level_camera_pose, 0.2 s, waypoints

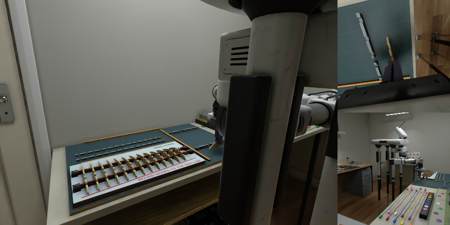R 226 320 770, 0 100 1, 55 0 -84, 4. Base. Camera 388, 0 24 97, 100 0 0
R557580443500600501555500416004 B500500500

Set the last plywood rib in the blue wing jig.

R548575440500600500525500403000
